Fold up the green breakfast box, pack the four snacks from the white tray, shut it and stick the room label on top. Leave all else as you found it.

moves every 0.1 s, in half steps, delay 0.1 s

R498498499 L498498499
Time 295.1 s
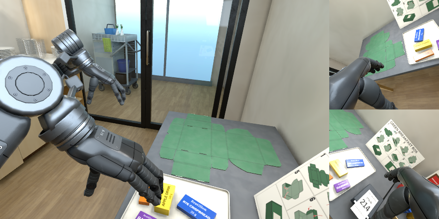C525 R480568311500600500600500508096t515488623i521606624m504606625r487607622l472604602e423564253 L447567408500600500400500492096t515512623i521394624m504394625r487393622l472396602e388551469

R496492498 L496492498
R494476499e490472497 L496478500e510502494
R494458499501500498500e482448495 L494460499501500498500e512496490
R494444499e478432495 L494448499e508482488
R494444499e482434500 L494444499e508478484
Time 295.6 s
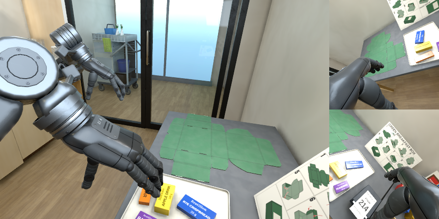C525 R479560311501600500600499508096t515488623i521606624m504606625r487607622l472604602e420555252 L446560408500600500400500492096t515512623i521394624m504394625r487393622l472396602e390549468

R498448499e485442503 L498448499e507476486
R502452501e487444504 L501452498500500500500e504472488
R500456500e486446502 L500454500e501470489
R498454499e486446502 L498454499e501470489
R498454499e487446502 L498452499e501468489
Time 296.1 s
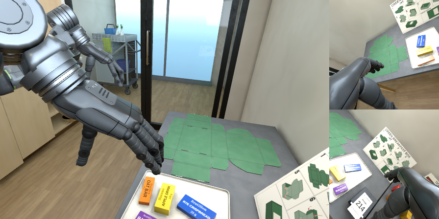C525 R479548311500600500600500508096t515488623i521606624m504606625r487607622l472604602e416540253 L446548408500600500400500492096t515512623i521394624m504394625r487393622l472396602e391542465

R500456500e487446502 L500454500e501468489
R500458500e488446501 L500458500e504474488
R500466500e489450499 L501466498e506480489
R501478498e492464498 L500478500e506490489
R501492498 L500492500499500502500e510508489
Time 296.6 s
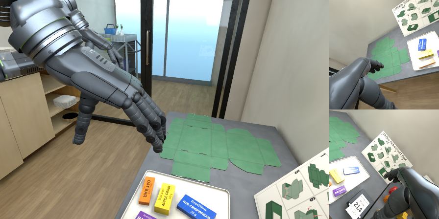C525 R480539311500600500600500508096t515488623i521606624m504606625r487607622l472604602e413527253 L447538408500600500400500492096t515512623i521394624m504394625r487393622l472396602e391536462

R498496499500500500500 Le508510493
hold
R497492501
hold
hold
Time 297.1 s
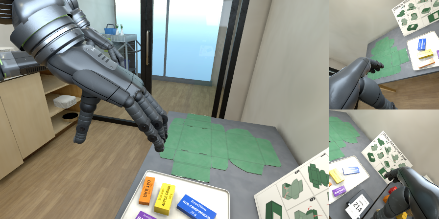C525 R480539311500600500600500508096t515488623i521606624m504606625r487607622l472604602e413527253 L447539408499600500400499492096t515512623i521394624m504394625r487393622l472396602e392537461

B501504498
B503510495
B505517491
L500500509500500500500 B506522489
B508528486
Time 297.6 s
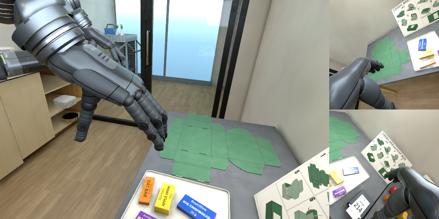C525 R481539314500600500600500506096t515488623i521606624m504606625r487607622l472604602e412527258 L449538411500600500400500494096t515512623i521394624m504394625r487393622l472396602e396537466

B510534483
B512540479
B513545477
B514550475
B516554473
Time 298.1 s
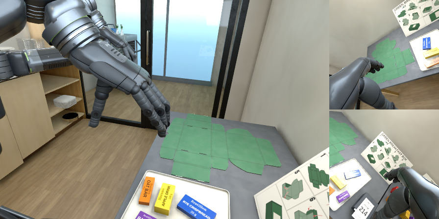C525 R482539325500600500600500498096t515488623i521606624m504606625r487607622l472604602e410527274 L458538424500600500400500502096t515512623i521394624m504394625r487393622l472396602e410537483

B517558470
L499498502 B518561469
B519564467
B520566466
B521569465
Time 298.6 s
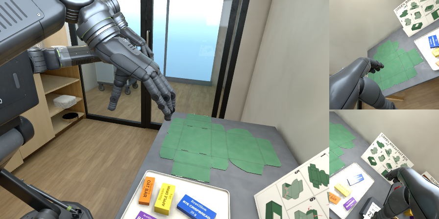C525 R486539339500600500599500488096t515488623i521606624m504606625r487607622l472604602e409527293 L472538440500600500401500512096t515512623i521394624m504394625r487393622l472396602e427537501

B521570464
B522571464
B522570464
B522571464
B521569464
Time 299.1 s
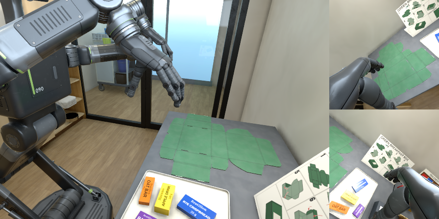C525 R494539358500600500597500474096t515488623i521606624m504606625r487607622l472604602e411527326 L495538460500600500403500526096t515512623i521394624m504394625r487393622l472396602e462537528

B520568465
B520566466
B519563468
B518560470
B517557471
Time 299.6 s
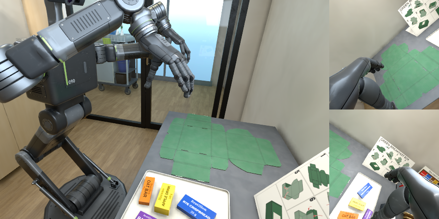C525 R503539373500600500593500463096t515488623i521606624m504606625r487607622l472604602e417527351 L516539474500600500407500537096t515512623i521394624m504394625r487393622l472396602e491537546

B516553472
B514548475
B513543478
B511538481
B509533484
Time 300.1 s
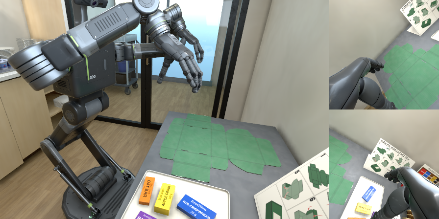C525 R510539383500600500589500455096t515488623i521606624m504606625r487607622l472604602e422527368 L532538482500600500411500545096t515512623i521394624m504394625r487393622l472396602e513537556

B507527487
B506521489
B504514492
B502508496
hold
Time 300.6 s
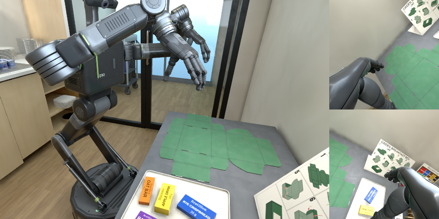C525 R513539387500600500588500452096t515488623i521606624m504606625r487607622l472604602e425527375 L539539486499600500413500549096t515512623i521394624m504394625r487393622l472396602e523537560

R495498497
hold
hold
hold
hold
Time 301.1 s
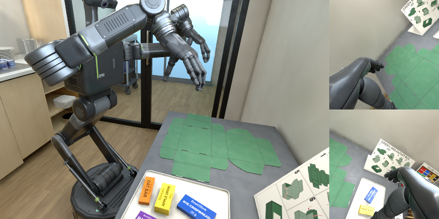C525 R513539386500600500588500452096t515488623i521606624m504606625r487607622l472604602e425527375 L538538485500600500413500548096t515512623i521394624m504394625r487393622l472396602e523537560

Lr500501500
Li501500500m501500500r500518501l500505503
Li502500500r500547490l503533506
Li502500500m502500500r502562461l507560489
Lr503542450l507556459
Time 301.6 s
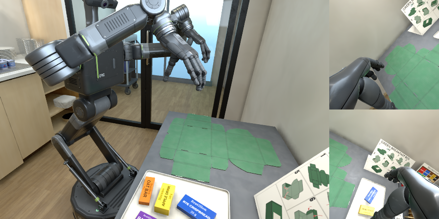C525 R513539387500600500588500452096t515488623i521606624m504606625r487607622l472604602e425527375 L538538485500600500413500548096t515512623i523395624m505394625r488444608l476434607e523537560

Lr501516459l502527455
Lr501502482
Ll501499493
Lr500500498l501501497
Rr500499500 Ll501500498
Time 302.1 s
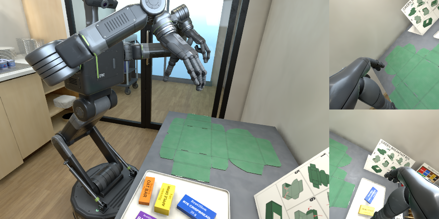C525 R513539387500600500588500452096t515488623i521606624m504606625r487607622l472604602e425527375 L538538485500600500413500548096t515512623i523394624m506394625r490460567l479461563e523537560

Ri501500500m501500500r500482501l500495503 Ll500499497
Ri502500500r501452490l503467506 Ll500499499
Ri502500500m502500500r502439461l507440489 Ll500500499
Rr502458450l507444459
Rl502473455
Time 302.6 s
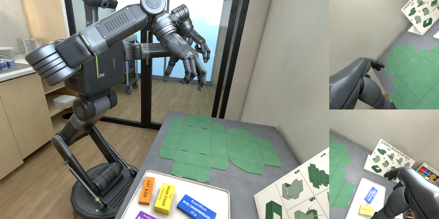C525 R513539387500600500588500452096t515488623i523605624m506606625r489542585l478542589e425527375 L538538485500600500413500548096t515512623i523394624m506394625r490460566l478461560e523537560

Rr501498482l501496474
hold
Rr500500498l501500498
R498498504r500500498
R500502509505500498500l500500498
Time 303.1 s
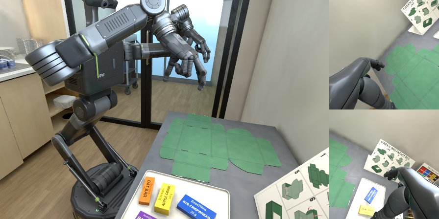C525 R513539387500600500588500452096t515488623i523606624m506606625r490540568l479539562e425527375 L538538485500600500413500548096t515512623i523394624m506394625r490460566l478461560e523537560

R505506516511498497500l500500498
R509512525516496495500e501510498
R513514536523496494500l500500499e496508498
R514516546531496493500e497510496
R514518555539496491500e498514495
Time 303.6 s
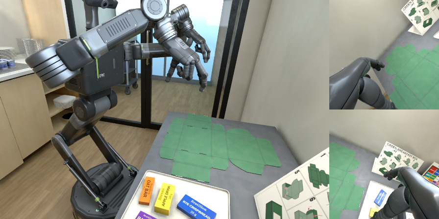C525 R516543395504598517589504454096t515488623i523606624m506606625r490540566l479539560e425529375 L538539485499600500413499548096t515512623i523394624m506394625r490460566l478461560e523537560

R516514565546498490500e494516495
R515516571552500491500e500522496
R516506578561500491500e500528496
R515502580568502495500e498534495
R514488582577506495500e492528494
